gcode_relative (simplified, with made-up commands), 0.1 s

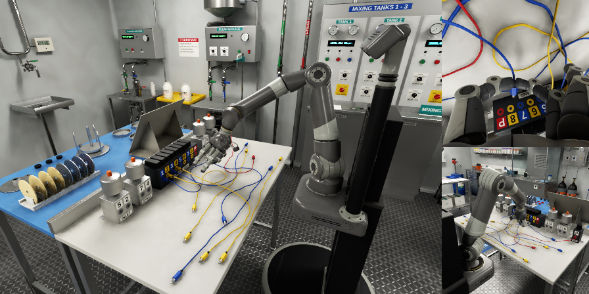R 589 81 58, 32 20 -92, 18 95 27, 0, tips 0 -14 158, 30 103 172, 0 8 160, -30 103 172. Base. Camera 48 1048 668, 41 -81 -42, -90 -45 -2

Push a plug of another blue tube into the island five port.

G91 G1 X12.1 Y17.5 Z-0.9 A0.5 B0.1 C2.8 S0.0
M100 (index) 0.0 1.1 -1.1
